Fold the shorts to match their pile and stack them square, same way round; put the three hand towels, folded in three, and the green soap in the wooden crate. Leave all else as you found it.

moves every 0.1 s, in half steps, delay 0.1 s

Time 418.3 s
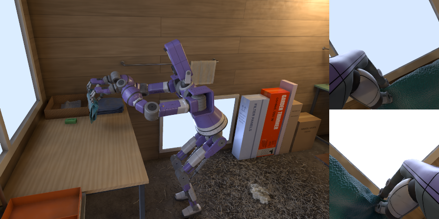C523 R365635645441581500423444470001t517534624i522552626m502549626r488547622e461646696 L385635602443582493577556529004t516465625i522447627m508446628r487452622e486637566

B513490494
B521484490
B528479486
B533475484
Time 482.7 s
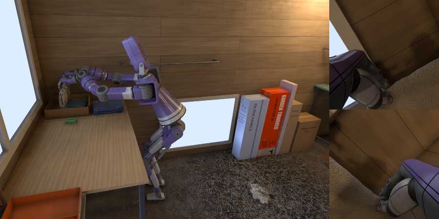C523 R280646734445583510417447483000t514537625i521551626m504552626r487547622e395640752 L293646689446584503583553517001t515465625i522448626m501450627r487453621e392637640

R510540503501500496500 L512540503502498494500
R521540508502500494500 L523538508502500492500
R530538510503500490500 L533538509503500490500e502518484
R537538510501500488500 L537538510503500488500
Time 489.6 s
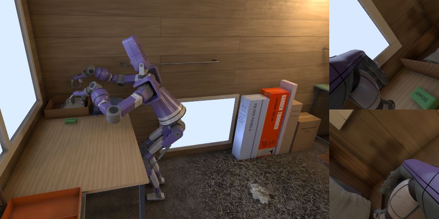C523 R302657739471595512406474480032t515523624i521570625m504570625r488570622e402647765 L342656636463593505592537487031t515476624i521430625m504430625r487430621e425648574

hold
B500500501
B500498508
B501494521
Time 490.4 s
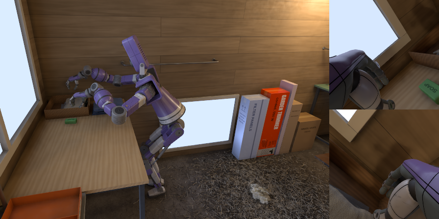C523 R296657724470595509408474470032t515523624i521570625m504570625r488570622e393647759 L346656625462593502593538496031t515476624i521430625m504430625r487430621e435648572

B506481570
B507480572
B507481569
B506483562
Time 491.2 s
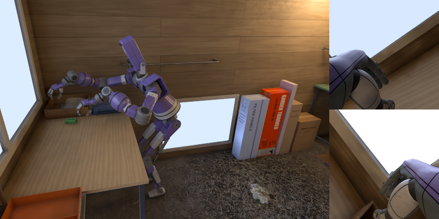C523 R288657664469595498425474439032t515523624i521570625m504570625r488570622e365647733 L371656591464593488588538530031t515476624i521430625m504430625r487430621e473648574

hold
hold
hold
hold
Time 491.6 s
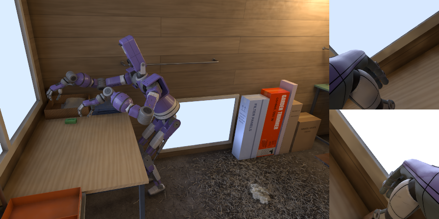C523 R288657660469595497427474437032t515523624i521570625m504570625r488570622e363647731 L373656589465593487587538532031t515476624i521430625m504430625r487430621e475648574

hold
hold
R512504495501494498500t500498500i500502500m500502500r500502500
R525510490500488494500t500492500i500508500m500507500r500508500
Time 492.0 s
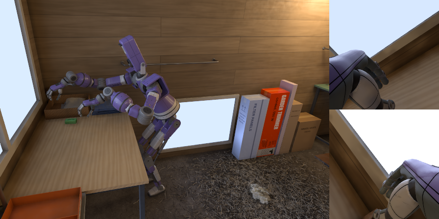C523 R288657661469595497427474437032t515523624i521570625m504570625r488570622e363647731 L372656589465593487587538532031t515476624i521430625m504430625r487430621e475648574

R532514488498486491500t500487500i500513500m500512500r500512500
R533514486499484489500t500484500i500516500m500516500r500514500
R538516483501482490500t500485500i500515500m500515500r500515500
R540518482499480489500r500511500
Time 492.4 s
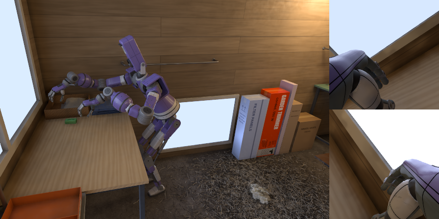C523 R296660657476597493433478429061t515509624i521585626m504585625r487584622e364650732 L372656589465593487587538532031t515476624i521430625m504430625r487430621e475648574

R540520484499478487500
R537520487500476485500t500498500
R535522486500474485500
R532524488499474487500
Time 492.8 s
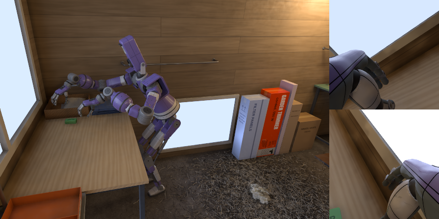C523 R304664654486598490443483419075t515502624i521592626m504592625r487593622e365652732 L373656589465593487587538532031t515476624i521430625m504430625r487430621e475648574

R529526491500472492500
R526526495501470496500
R524526494503470497500
R524526494504470499500
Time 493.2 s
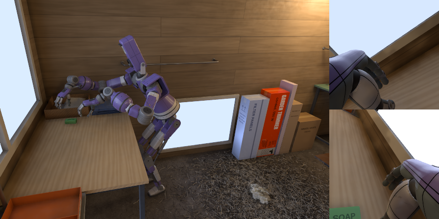C523 R311669652494599488461487409076t515501624i521592626m504592625r487593622e365654732 L372656589465593487587538532031t515476624i521430625m504430625r487430621e475648574

R522526495504470499500
R519526497502470499500
R518526496502470499500
R515526498502472499500
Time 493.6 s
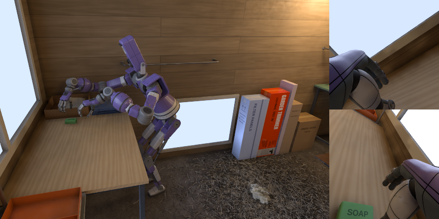C523 R316675651497599490483489402076t515501624i521592626m504592625r487593622e366655730 L373656589465593487587538532031t515476624i521430625m504430625r487430621e475648574

R513522497502476499500
R509522498502478501500
R506520500502478501500
R506518500502480499500
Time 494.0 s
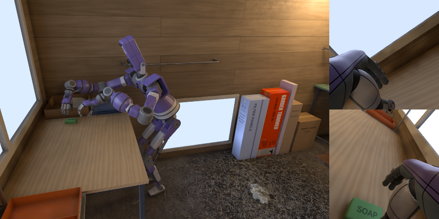C523 R319681651500600491502491400076t515501624i521592626m504592625r487593622e366655727 L373656589465593487587538532031t515476624i521430625m504430625r487430621e475648574

R502516499502482499500
R501514498502486501500
R502508501502492501500
hold
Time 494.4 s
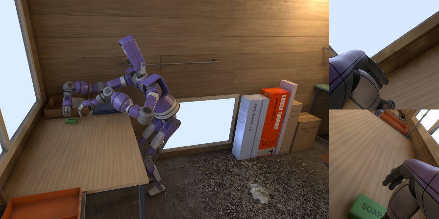C523 R320684650501600493516493402076t515501624i521592626m504592625r487593622e366654724 L372656589465593487587538532031t515476624i521430625m504430625r487430621e475648574

hold
hold
R498506499
R498516499
R500524500
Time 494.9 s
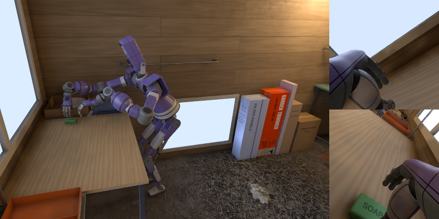C523 R320685651501600493517493402076t515501624i521592626m504592625r487593622e366654723 L372656589465593487587538532031t515476624i521430625m504430625r487430621e475648574

R500528500
R500532500
R500536500
R498534499
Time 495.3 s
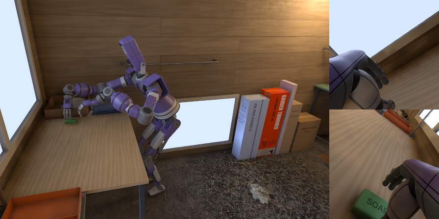C523 R320691651501600493517493402076t515501624i521592626m504592625r487593622e367657723 L373656589465593487587538532031t515476624i521430625m504430625r487430621e475648574

R501530498
R501526498
R500518500
R499510502
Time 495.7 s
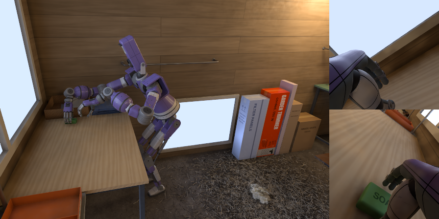C523 R320698650501600493517493402076t515501624i521592626m504592625r487593622e368659722 L373656589465593487587538532031t515476624i521430625m504430625r487430621e475648574

hold
hold
hold
Rt500505500i500495500m500494500r500495500
Rt500511500i500490500m500489500r500489500
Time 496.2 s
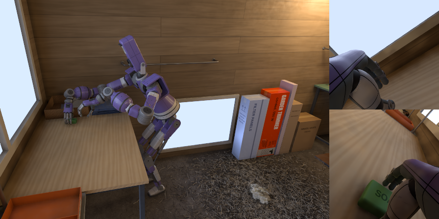C523 R320699651501600493517493402076t515501624i521592626m504592625r487593622e368659723 L372656589465593487587538532031t515476624i521430625m504430625r487430621e475648574

Rt500512500i500489500m500488500r500488500
Rt500511500i500489500m500488500r500488500
Rt500510500i500488500m500488500r500488500
Rt500509500i500490500m500501500r500495500
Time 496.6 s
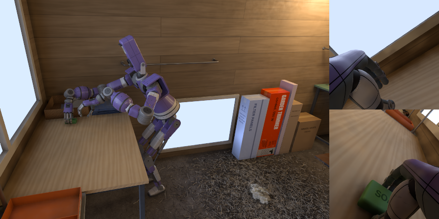C523 R320699651501600493517493402049t515514625i521579626m504578625r487578622e368659723 L373656589465593487587538532031t515476624i521430625m504430625r487430621e475648574

Rt500499500i500499500m501500500r500499500
Rt500507499i500498499m500499499r500499500
Rt501514498i500494498m500495499r500498499
Rt501518497i500491498m500495499
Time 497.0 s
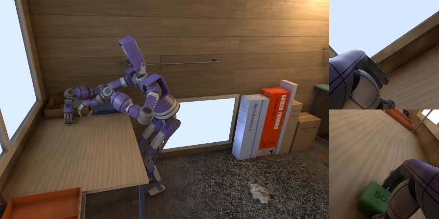C523 R320699651501600493517493402046t515515625i521576625m504576625r487576622e368659723 L372656589465593487587538532031t515476624i521430625m504430625r487430621e475648574

Rr500497499
Rt500518497i500489499m500493499r500498500
hold
hold
Ri499489498m500494499
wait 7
R500482500
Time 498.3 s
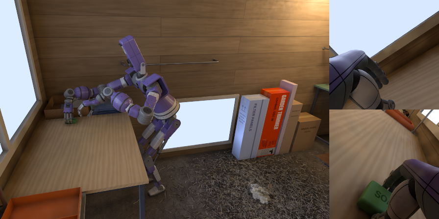C523 R320699651501600493517493402045t515516624i521576626m504575625r487576622e368659723 L372656589465593487587538532031t515476624i521430625m504430625r487430621e475648574

R500466500
R500454500
R501452498
R501452498500502500500
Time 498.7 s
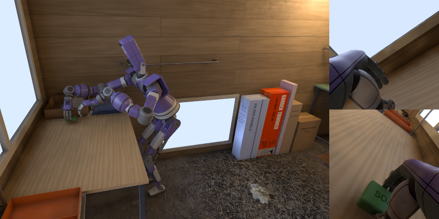C523 R320690651501600493517493402045t515515624i521575626m504575625r487575622e367656723 L372656589465593487587538532031t515476624i521430625m504430625r487430621e475648574

R498454501500504500500t499518497e491478510
R494454507498512499500
R489456511498520499500
R481456518498524499500
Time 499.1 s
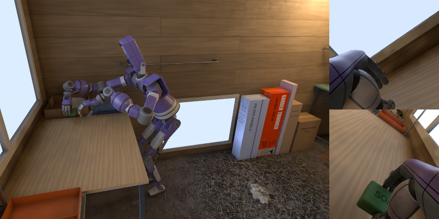C523 R319682651501600493510493401045t515515624i521575626m504575625r487576622e366654725 L372656589465593487587537532031t515476624i521430625m504430625r487430621e475648574

R472458526498528499500
R467462532496530501500
R464470536496530501500
R464482536498530501500
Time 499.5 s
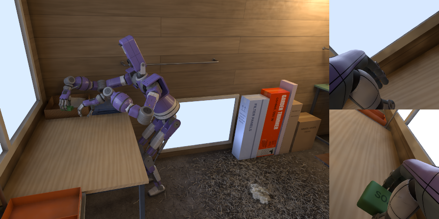C523 R311672658498599490486490402045t515515624i521575626m504575625r487576622e364651733 L372656589465593487587538532031t515476624i521430625m504430625r487430621e475648574

R465492530498530501500
R465496530498532501500
R465498530498532501500
R463498531499534502500
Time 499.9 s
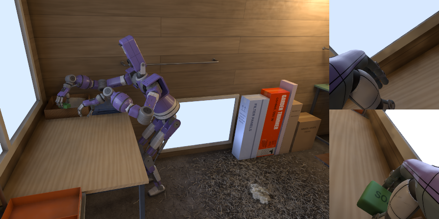C523 R304671664496599489465488407045t515515624i521575626m504575625r487576622e365652737 L372656589465593487587538532031t515476624i521430625m504430625r487430621e475648574

R463498530499534502500
R463498530498534501500
R463500530498532501500
R463500530499532502500
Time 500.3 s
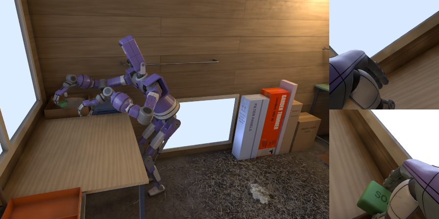C523 R296671671492599489443487419045t515515624i521575626m504575625r487576622e365652740 L372656589465593487587538532031t515476624i521430625m504430625r487430621e475648574

R463498530499532502500
R464498528498530501500
R466500526498530501500
R466498526499530502500
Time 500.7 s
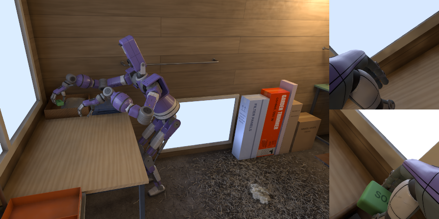C523 R288671677489599490426485435045t515515624i521575626m504575625r487576622e365652742 L372656589465593487587538532031t515476624i521430625m504430625r487430621e475648574

R466500526499528502500
R471504523499524502500
R472506521499524502500
R474510520499522502500
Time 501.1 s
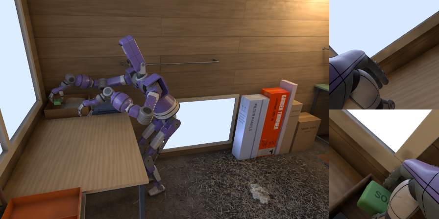C523 R280672683486599492414484452045t515515624i521575626m504575625r487576622e365651741 L372656589465593487587538532031t515476624i521430625m504430625r487430621e475648574

R476514519499520502500
R479518517499520502500
R479518515499518502500
R482514512499514502500
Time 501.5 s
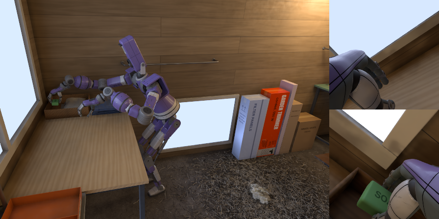C523 R275675687484599494407483466045t515515624i521575626m504575625r487576622e365651739 L372656589465593487587538532031t515476624i521430625m504430625r487430621e475648574

R487510511500512500500
R492506506
R497502503502502501500
hold
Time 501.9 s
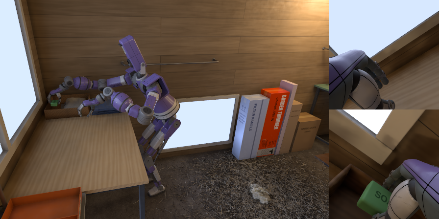C523 R272677689484599495405483473045t515515624i521575626m504575625r487576622e364651738 L372656589465593487587538532031t515476624i521430625m504430625r487430621e475648574

hold
R502502499
R503508495
R505512491499500502500
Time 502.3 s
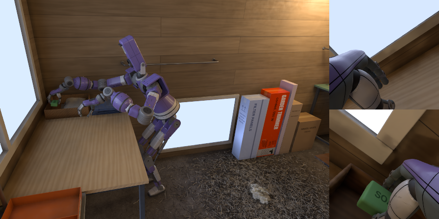C523 R273678689483599496405483473045t515515624i521575626m504575625r487576622e365651738 L372656589465593487587538532031t515476624i521430625m504430625r487430621e475648574

R505516489
R505522489499500502500e503508503
R506524487
R505526489499500502500
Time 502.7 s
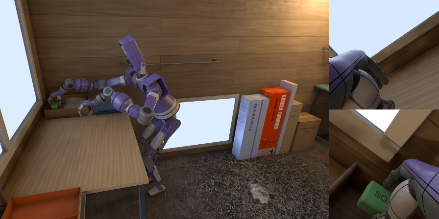C523 R274682686482598495406481473045t515515624i521575626m504575625r487576622e365654738 L372656589465593487587538532031t515476624i521430625m504430625r487430621e475648574

R505528491
R502530494498500501500
R501530496
R501530498
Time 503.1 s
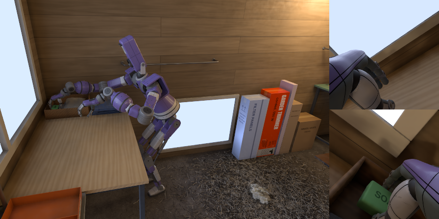C523 R274688685481598494406480473045t515515624i521575626m504575625r487576622e366657738 L372656589465593487587538532031t515476624i521430625m504430625r487430621e475648574

R501528498
R501526498
R501520498
R502516501
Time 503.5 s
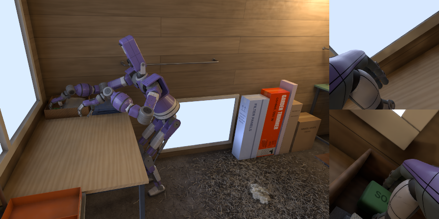C523 R274694684481598494406480473045t515515624i521575626m504575625r487576622e367659737 L372656589465593487587538532031t515476624i521430625m504430625r487430621e475648574

R500510500
R500504500t502519497i500488498m500493499r500497499
hold
hold
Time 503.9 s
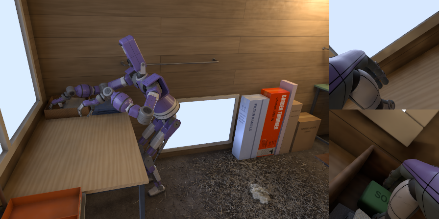C523 R274696684481598494406480473045t515515625i521575626m504575626r487575622e368660737 L372656589465593487587538532031t515476624i521430625m504430625r487430621e475648574

hold
R500502500t500517497i500489498m501494498r501499500
Rt500509499i500496499m501499499r501502500
Rt499500500i500504500m500505500r500506500
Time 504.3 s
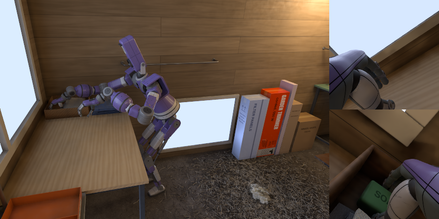C523 R274696684481598494406480473045t516515625i521576626m504575625r488576621e368660737 L373656589465593487587538532031t515476624i521430625m504430625r487430621e475648574

Rt499497500i500506500m500507500r500507500
Rt499496500i500506500m500506500
Rt499496500m500503500
Rt500496500i500501500
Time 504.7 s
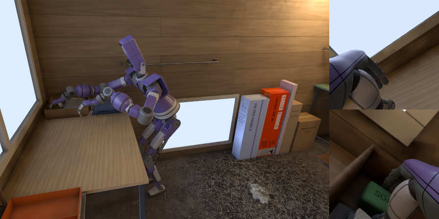C523 R274696684481598494406480473054t515513625i521582626m504582625r488582621e368660737 L372656589465593487587538532031t515476624i521430625m504430625r487430621e475648574

Rt500497500
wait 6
R500494500t500499500
R500482500
R499470502t500500499
